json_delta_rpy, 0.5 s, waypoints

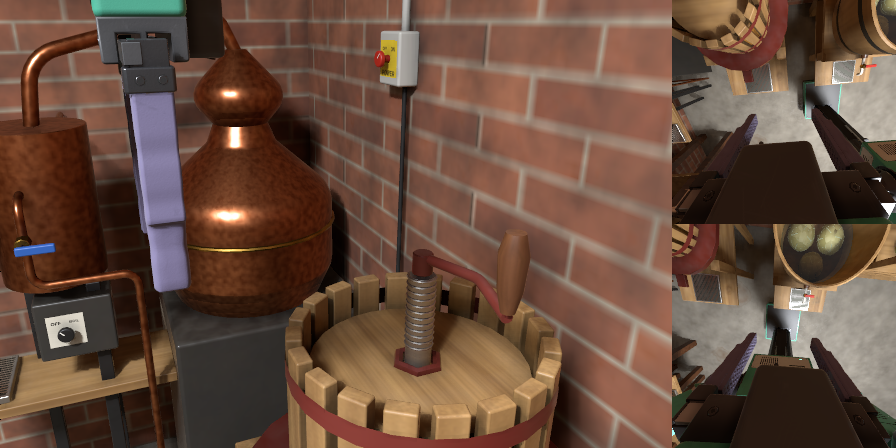R 331 13 1383, 0 0 -100, 0 -100 0, 80. L 358 407 1311, 0 0 -100, 0 -100 0, 80. Camera 339 90 1427, 35 87 -34, 93 -37 0

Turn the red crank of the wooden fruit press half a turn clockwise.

{"right": {"position": {"x": -0.2, "y": -0.6, "z": 0.0}}, "left": {"position": {"x": 48.0, "y": 5.0, "z": -11.3}, "rotation": {"roll": 1.5, "pitch": -10.1, "yaw": 2.2}}}
